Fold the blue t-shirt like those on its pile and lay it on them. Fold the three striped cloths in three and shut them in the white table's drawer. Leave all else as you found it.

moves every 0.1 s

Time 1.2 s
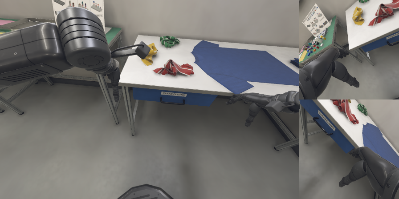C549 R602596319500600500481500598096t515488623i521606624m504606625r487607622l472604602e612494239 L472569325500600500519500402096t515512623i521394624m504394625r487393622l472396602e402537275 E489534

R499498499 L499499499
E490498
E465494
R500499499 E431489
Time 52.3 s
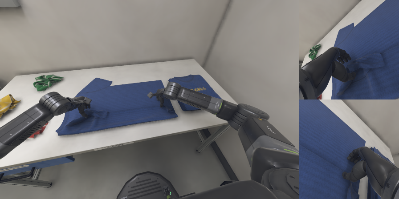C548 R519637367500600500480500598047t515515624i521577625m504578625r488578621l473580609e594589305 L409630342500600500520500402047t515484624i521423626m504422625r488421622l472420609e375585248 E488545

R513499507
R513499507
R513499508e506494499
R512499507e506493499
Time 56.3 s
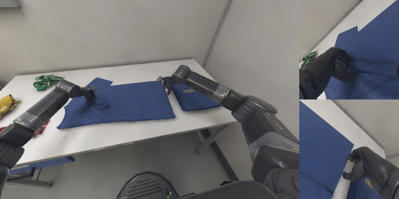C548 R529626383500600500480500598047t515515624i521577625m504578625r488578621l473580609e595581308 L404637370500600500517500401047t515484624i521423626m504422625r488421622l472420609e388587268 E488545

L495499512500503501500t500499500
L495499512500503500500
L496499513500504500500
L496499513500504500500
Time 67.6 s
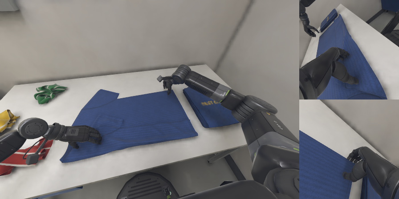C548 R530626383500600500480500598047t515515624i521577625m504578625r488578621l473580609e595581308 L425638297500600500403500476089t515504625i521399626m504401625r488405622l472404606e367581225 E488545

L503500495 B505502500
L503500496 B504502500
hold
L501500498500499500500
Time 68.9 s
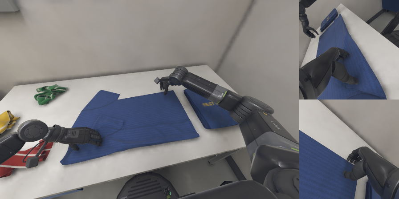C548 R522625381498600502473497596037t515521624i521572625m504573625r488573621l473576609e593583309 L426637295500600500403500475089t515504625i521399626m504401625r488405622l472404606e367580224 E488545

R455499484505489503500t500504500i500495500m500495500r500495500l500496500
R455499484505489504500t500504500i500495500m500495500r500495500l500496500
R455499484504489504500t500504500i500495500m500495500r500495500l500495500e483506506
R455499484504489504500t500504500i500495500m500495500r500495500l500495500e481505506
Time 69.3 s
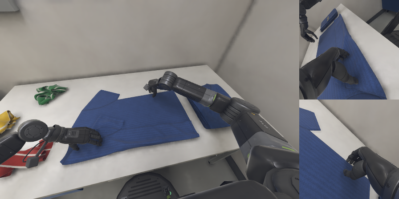C548 R502625375492599508458489590026t515525624i521566626m504566625r488566621l473570609e586586311 L426637295500600500403500475089t515504625i521399626m504401625r488405622l472404606e367580224 E488545

R455499484505489504500t500504500i500494500m500495500r500495500l500495500e479507505
R455499484505488504500t500504500i500494500m500495500r500495500l500495500
R455500484505489503500t500505500i500494500m500495500r500495500l500495500
R455499485505489503500t500505500i500494500m500495500r500495500l500495500 Lt500501500
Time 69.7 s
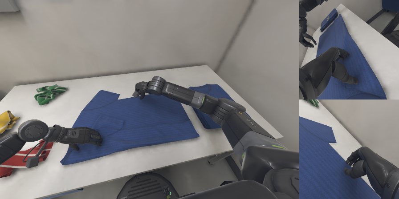C548 R485625369486598512446482582015t515530624i521560626m504561626r488561622l472565609e576590313 L426638295500600500403500475089t515504625i521399626m504400625r488405622l472404606e367580224 E488545

R455499484504489504500t500505500i500494500m500494500r500495500l500495500
R456499485504489504500t499505500i500494500m500494500r500495500l500495500
R456500485505489504500t499505500m500494500r500495500l500495500e474503503
R456499484505489504500t500505500i500497499r500496500l500494500
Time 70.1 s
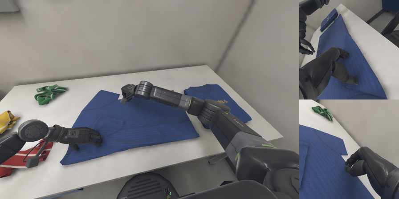C548 R465626363479597516434474571002t515536625i521553626m504553626r488554622l472558609e565592314 L426638295500600500403500475090t515505625i521399626m504400625r488405622l472404606e367580224 E488545

R457499484504489504500t500505500
R456499485504489504500t500504500
R456499485505489504500t501509496i500495498m500497498
R456498485505489504500t503521491i499488495m501494497
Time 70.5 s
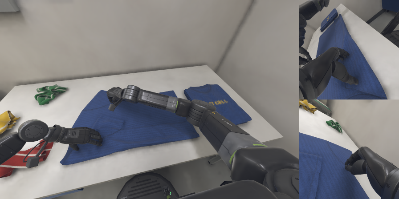C548 R442626356470594518424465555000t515541624i521551626m504550625r488551622l472553609e552594314 L426638295500600500403500475090t515505625i521399626m504400625r488405622l472404606e367580224 E488545

R456499485505489504500t503523489i499486494m501494497
R458499485504489504500t502513495i499490497m500497499e469495500
R467505488503491503500t501503499i499496499m500500499e474495499
R477510493502494502500t500499500i499498499m500501500
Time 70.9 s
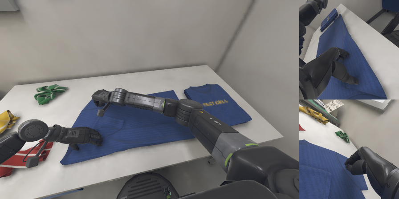C548 R426626350463591518419459542000t515544623i522551626m504549625r488551622l472553609e539592314 L427637295500600500403500475090t515505625i521399626m504400625r488405622l472404606e368580224 E488545

R485515495501495501500
R490518496501496501500
R493516498t501503499m500499500
R495514498500499500500i500501500
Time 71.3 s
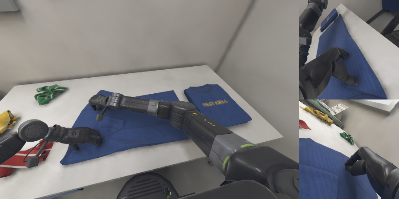C548 R419634349461591517417458536000t514539624i521548625m504550625r488551622l472553609e533593312 L427638295500600500403500475090t515505625i521399626m504400625r488405622l472404606e368580224 E488545

R498510499500499500500
R501508500e497497501
R501506499e498496502
R501505499t502515494i499493497m500495498r500496500l500496500e498496502
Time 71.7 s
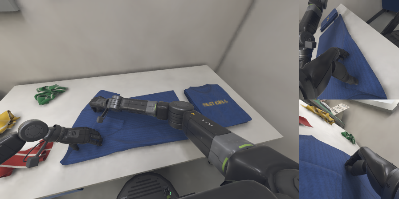C548 R418637349461590517417457535000t514540624i521548625m504549625r488551622l472553609e532592312 L427638295500600500403500475090t515505625i521399626m504400625r488405622l472404606e368580224 E488545

Rt504527486i498485493m501492496e498499500
Rt506532482i498482491m501490495
Rt506531483i498482491
Rt506529484
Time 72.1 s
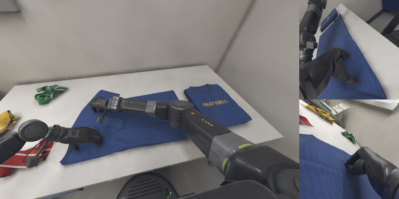C548 R418638349461590517417457535000t513545622i521549625m505549625r488547622l472549609e532592312 L426638295500600500403500475090t515505625i521399626m504401625r488405622l472404606e368580224 E488545

Rt506529484i498480490
L502500498
R501501500 L502501496
L502501493
L503500490
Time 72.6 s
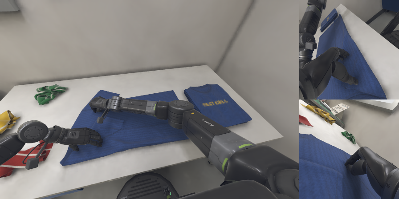C548 R418638349461590517417457535000t513545622i521548625m505549625r488547622l472549609e532592312 L427638294500600500403500475090t514505625i520399626m504401625r488405622l472404606e367579223 E488545

L503500488t501499500
L503500488
L503500489
L503500489
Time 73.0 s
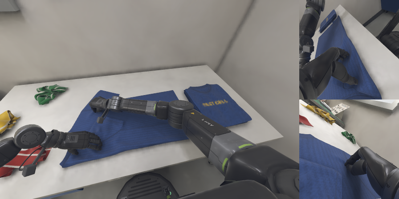C548 R418638349461590517417457535000t513545622i521548625m505549625r488547622l472549609e532592312 L428638290500600500403500475090t514505625i520399626m504401625r488405622l472404606e366577220 E488545

L503500489
L503500489
L503500491
L503500493
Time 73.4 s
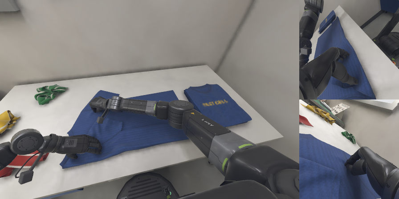C548 R418638349461590517417457535000t513545622i521548625m505549625r488547622l472549609e532592312 L428638286500600500403500475089t514504625i520399626m504401625r488405622l472404606e366574218 E488545

hold
hold
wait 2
L501500497
L502500495
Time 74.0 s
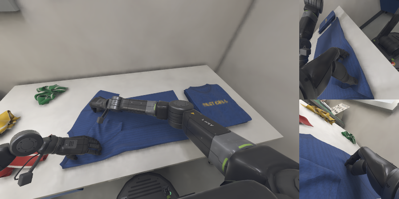C548 R418638349461590517417457535000t513545622i521548625m505549625r488547622l472549609e532592312 L429638284500600500403500475089t514504625i521399626m504401625r488405622l472404606e366574217 E488545

L503500493
L503500491
L503500490
L503501490
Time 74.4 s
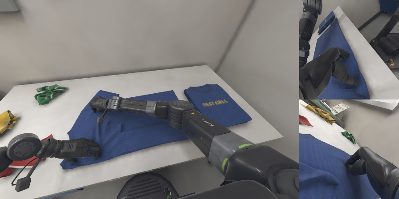C548 R418638349461590517417457535000t513545622i521548625m505549625r488547622l472549609e532592312 L430638281500600500403500475089t514504625i520399626m504401625r488405622l472404606e365572215 E488545

L503501490
L503500489
L503500489
L503501490
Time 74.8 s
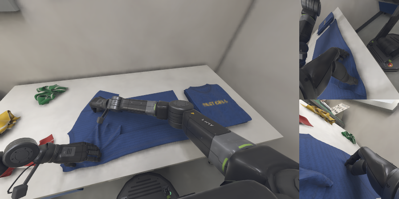C548 R418638349461590517417457535000t513545622i521548625m505549625r488547622l472549609e532592312 L430638277500600500403500475089t514504625i520399626m504401625r488405622l472404606e365569213 E488545

L503501490
L503500489
L503500489
L502501490
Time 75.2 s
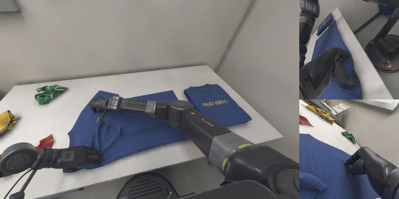C548 R418638349461590517417457535000t513545622i521548625m505549625r488547622l472549609e532592312 L431638274500600500403500475090t514504625i520399626m504400625r488405622l472404606e364566211 E488545

L502501492
L502500494
hold
L501500498
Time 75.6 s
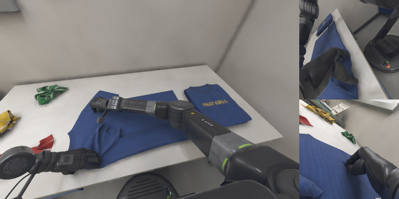C548 R418638349461590517417457535000t513545622i521548625m505549625r488547622l472549609e532592312 L432638271500600500403501475090t515504625i521399626m503400625r488405622l472404606e364564210 E488545

hold
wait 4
R503495500t505524487i498484492m500493495r499502500l500502500 L501495499t500491501i500504501m501503500
R504488500t503505497i500501500m499505499r499511501l498509501 L501489499t501478501i500511502m501507500
R505479501t502483503i501517501m499517500r499521501l499520501 L501481500t501465499i500518502m500511500r500501500l500501501
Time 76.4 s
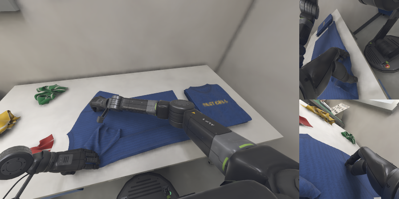C548 R419636349461591517417458535000t513545622i521551626m505551625r487551622l472552610e533591313 L432636271500600500403500475075t515494626i521405627m504404625r488405622l472404606e364562209 E488545

R507474501t501474503i501521500m499521501r500522500l500521500 L501476501t502466495i500519500m500511500r500503500l500502501
R511474503499501500500t501478503i500518500m500516501r501514499 L500475502t499513499i500491498m500501501r500501500l501509503
R517478505499503499500t500489500i499510499m500508500l501507499 L498477505500498500500t499519500i500489497m500503500r500506500
R528486509498506498500l501504499 L493484511500495500500t499512500i500497498m500508500r500511500l500511501
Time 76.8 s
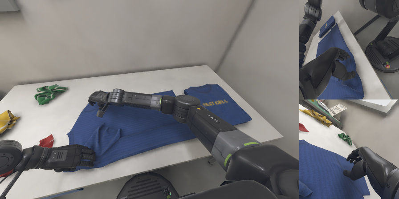C548 R423626350462591517417458537035t515522625i521571626m504572626r487572622l472573610e538587316 L431626272500600500403500474061t515485625i521408626m504411626r488408622l473412609e364558208 E488545

R539493513496509497500r500501500 L490490517500493500500t500497499i500508499m500512499r500511500l500513500
R545497515495511497500 L488492520500492500500t500496500i500512500m500512500r500512500
R545497516496511497500e533498503 L488492520500491500500t500497500i500512500m500505500r500510500l500504500
R545497515496510497500 L488493520500491500500t500497500i500511500m500504500r500505500l500501500
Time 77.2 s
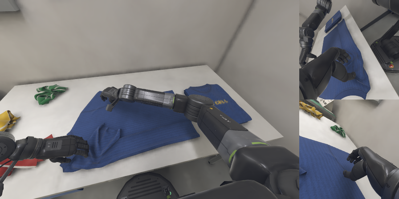C548 R438625355467593517421463550037t515521624i521573625m504573625r488573622l472575609e552588317 L426623279500600500406500465046t515483624i521419625m504425625r488422622l473424609e364558209 E488545

R546497515496510496500 L488492520500491500500i500505500r500503500l500501500
R542497514496510496500 L489493518500492501500t500497500i501503500m500502500
R526498509498506498500 L494495510t501488498i500506499m500503499
L498497503t500501500i500501500m500501500
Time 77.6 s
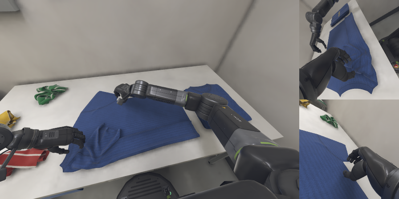C548 R457624362474595516428470563037t515521624i521573625m504573625r487573622l472575609e563587317 L421620287500600500411500453034t515477624i521428625m504428625r488426622l473425609e364560211 E488545

L500499500500500500500t500502500
Lt499504501m500499501
hold
R502499500 L501499500
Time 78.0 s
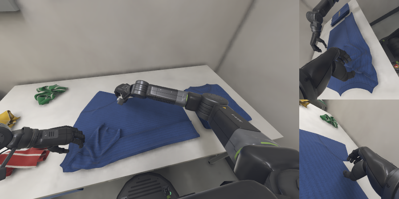C548 R457624362474595516428470563037t515521624i521573625m504573625r487573622l472575609e563587317 L421620287500600500412500453036t515479624i521428625m504427625r488427622l473425609e364560211 E488545

R509498502499502500500 L499497503500499500500
R518498505498504499500 L496496507500497500500
R530498510498507498500 L493494512500494500500
R539497513497509497500 L490493517500492500500
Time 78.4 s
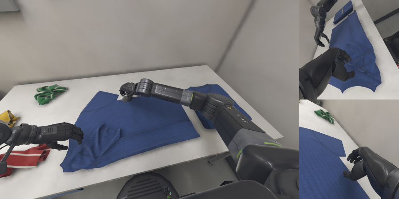C548 R466623365478596516432473569037t515521624i521573625m504573625r487573622l472575609e568586317 L418618291500600500415500448036t515479624i521428625m504427625r488427622l473425609e364561212 E488545

R545497515496510497500 L489492519500492500500
R546497516496511497500e526490497 L488492520500491501500
R546497516496511497500 L488492520501491501500
R545496516496511496500 L488492520501491500500
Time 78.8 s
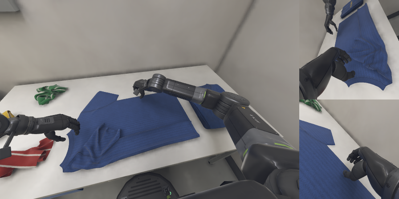C548 R483623371483598513442480579037t515521624i521573625m504573625r487573622l472575609e579583315 L413616299500600500421500439036t515479624i521428625m504427625r488427622l473425609e364565215 E488545

R546497515495511496500 L488492519500492500500
R545497515496511497500 L488492519500492500500
R546497516496511497500 L488492519500491501500
R546497516496510496500e518489496 L488491520500491501500
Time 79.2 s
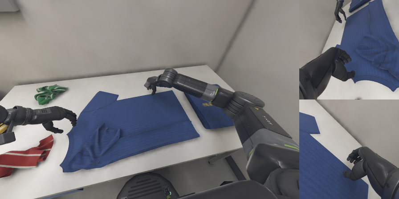C548 R505622379491599508457489589037t515521624i521573625m504573625r487573622l472575609e587580313 L407613308500600499431500428036t515479624i521428625m504427625r488427622l473425609e364568219 E488545

R546497516496510496500e517488496 L488491519500492500500
R545498515496511497500e515491495 L488492519501492500500
R546496516496511497500e513492495 L487492519501491501500
R545497515496511496500e511492496 L488492519500491500500
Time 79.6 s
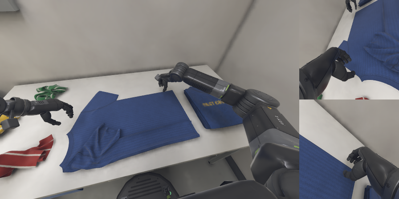C548 R524621385497600503471496596037t515521624i521573625m504573625r487573622l472575609e594576311 L401609317500600500440500420036t515479624i521428625m504427625r488427622l473425609e365571224 E488545

R538497513497509497500 L490493516500493500500
R528498509497507498500 L493495512501495501500
R517498505 L497496506501497501500
hold
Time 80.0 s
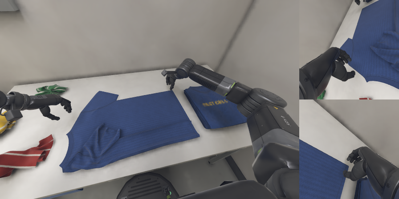C548 R535621389499600500479500598037t515521624i521573625m504573625r487573622l472575609e597574309 L398608321500600500446500416036t515479624i521428625m504427625r488427622l473425609e365573228 E488545

hold
L500499499500500500500
hold
Rt500498500i500502500m500502500r500502500l500502500 Lt500502500i500498500m500499500r500499500l500498500
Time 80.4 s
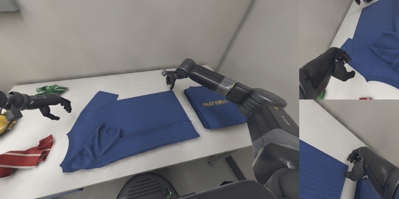C548 R535621389500600500479500598037t515521624i521573625m504573625r487573622l472576609e597574310 L398608321500600500446500416036t515479624i521428625m504427625r488427622l473425609e366573228 E488545

R501500500r500503500 L502501505500499500500t500503500i500497500m500497500r500498500l500497500
R501501501t500498500m500502500r500502500 L504503512500498500500l500498500
R501503502 L507507521500497500500
R502505503500499500500 L509510529500496500500
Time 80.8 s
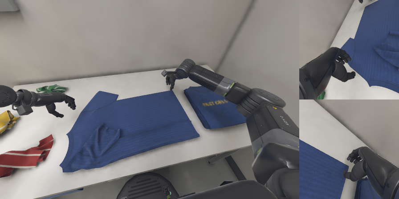C548 R535622390500600500478500598041t515519624i521575625m504575625r487576622l472577609e596574310 L400610328500600500449500414042t515481624i521425625m504425626r488425622l472423609e367576234 E488545

R502505503 L511511533500496500500
R502505503 L511511533501496501500
R502505503501499500500 L510511532501496501500
R502505503 L510511533501495500500
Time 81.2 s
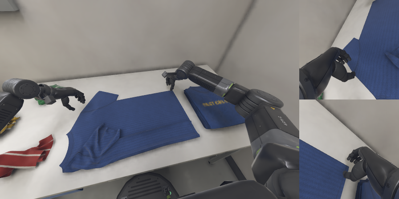C548 R535624391500600500477500597041t515519624i521575625m504575625r487576622l472577609e596575310 L404616343500600500454500411042t515482624i521425625m504424626r488425622l472423609e373582247 E488545

R502505503500499500500 L510511533500495500500
R502505503 L510511533500495500500
R502505503500499500500 L510511533501496501500
R501505502 L510511533501496501500
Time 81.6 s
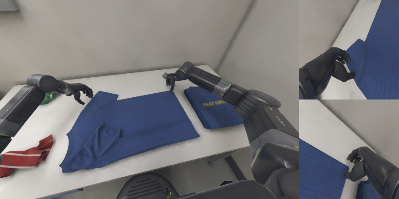C548 R536627393500600500476500597041t515519624i521575625m504575625r487576622l472577609e595576310 L408621357500600499460499408042t515482624i521425625m504424626r488425622l472423609e381585260 E488545

R501505502500499500500 L510511533501495500500
R502505503500499500500 L510511533501495500500
R502505503500499500500 L509511533501496500500
R502505503500499500500 L509510533501496501500
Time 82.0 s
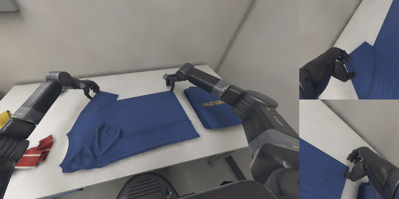C548 R536630394500600499474500597041t515519624i521575625m504575625r487576622l472577609e594577310 L412626372500600499466499406042t515482624i521425625m504424626r488425622l472423609e391586272 E488545

R501504503501499500500 L510511533501495501500
R501504503501499500500 L510511533501495500500
R501505503500499500500 L509511532501495500500
R501506502 L508510530501496501500
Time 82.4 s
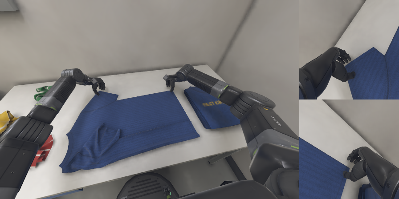C548 R537632396500600500473500596041t515519624i521575625m504575625r487576622l472577609e592578310 L416632386500600499473499404042t515482624i521425625m504424626r488425622l472423609e405583284 E488545

R500507501500499500500 L506510520
R501508500 L503509509501499500500
R500506499 L499507502
R499504499 L499504501
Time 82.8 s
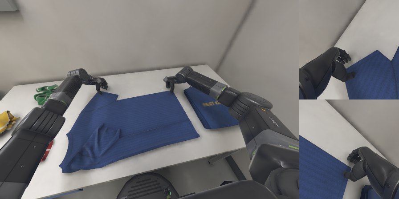C548 R537636396500600500472500596041t515519624i521575625m504575625r487576622l472577609e591579310 L417636390500600500474500403042t515482624i521425625m504424626r488425622l472423609e414580290 E488545

L499502500
hold
R500499499 L500499498
hold
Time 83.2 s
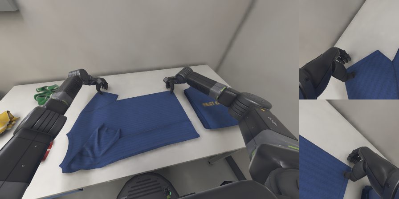C548 R537637396500600500472500596041t515519624i521575625m504575625r487576622l472577609e591580310 L417636391500600500474500403042t515482624i521425625m504424626r488425622l472423609e415579291 E488545

hold
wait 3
R499498498 L499498498
hold
hold
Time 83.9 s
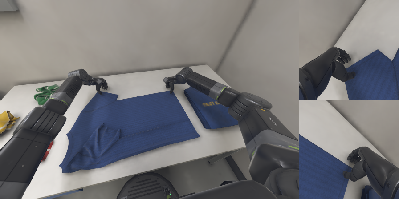C548 R537636396500600500472500596041t515519624i521575625m504575625r487576622l472577609e591580310 L417636391500600500474500403042t515482624i521425625m504424626r488425622l472423609e415580291 E488545

hold
R499501499 L500501498
R499504499 L500504498
R499506499 L500506498
R500506499 L500506498
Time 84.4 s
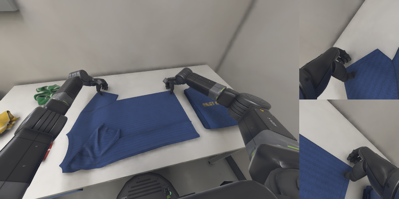C548 R537638396500600500472500596041t515519624i521575625m504575625r487576622l472577609e591580310 L417638391500600500474500403042t515482624i521425625m504424626r488425622l472423609e416580291 E488545

hold
hold
L500503499
Rt500500501
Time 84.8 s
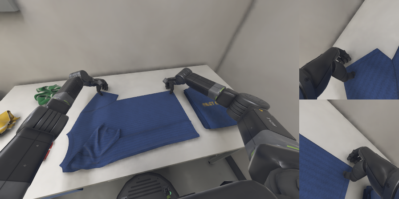C548 R537638397500600500472500596041t515519624i521575625m504575625r487576622l472577609e590581311 L417638391500600500474500403042t514481624i521425625m504424626r488425622l472423609e417579292 E488545

Rt500502501i500498501m500497500r500497500l500496500 Lt501497501i500502500m500503500r500503500l500503500
Rt500505501i500496501m500495500r500495500l500494500 Lt501495500i500505500m500505500r500505500l500505500
Rt500505500i500495500m500495500r500495500l500494500 Lm500505500r500506500l500505500
R500505499t501506500i500493500m500495500r500495500l500494500 Lt501495500i500505500m500506500r500506500l500505500
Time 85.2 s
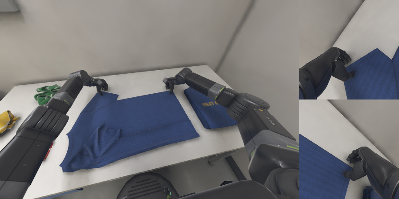C548 R537638397500600499472500596036t514520625i521571626m504571625r487571622l472572609e590581311 L417638391500600500474500403035t515479624i521429625m504429626r488429622l472427609e417579293 E488545

Rt501507500i500493500m500495500r500495500l500495500 Li500505500m500506500r500506500l500505500
Ri500494500m500495500r500495500l500495500 Lt500496500i500505500m500506500r500506500l500505500
Rt501502500i500493500m500495500r500495500l500495500 Lt500495500i500505500m500506500r500506500l500505500
Ri500493500m500495500r500495500l500495500 Lt500494500i500505500m500506500r500506500l500505500
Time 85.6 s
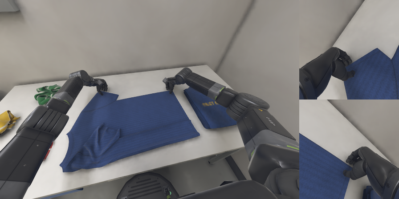C548 R537638397500600499472501596026t514522625i521563626m504564626r487565622l472565609e590581311 L417638391500600500474500403026t514477625i521435625m504437626r488437622l472433609e417579293 E488545

Ri500493499m500494499r500495500l500495500 Lt501494500i500505500m500506500r500506500l500505500
Ri500493499m500494499r500495500l501495500 Lt501493500i500505500m500506500r500506500l500505500
Ri500494500m500495500r500495500l501495500 Lt501493500i500505500m500506500r500506500l500505500
Ri500495500m500496500r500495500l500495500 Lt501493500i500505500m500506500r500506500l500505500
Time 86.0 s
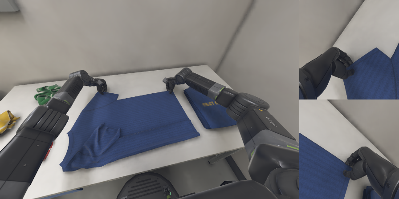C548 R536638397500600499472500596020t514522625i521555625m504558625r487559622l472559609e590581311 L417638391500600500474500403016t514472625i521441625m504443626r488444622l472439609e417579293 E488545

Ri500495499m500496500r500495500l500495500 Lt501492499i500505500m500506499r500506499l500505500
Ri500494499m500495500r500495500l500495500 Lt501496499i500506500m500507499r500506499l500505500
Rm500496500r500495500l500495500 Li500506499m500507499l501505500
Rm500495500r500495500l500495500 Li500506499l501506500
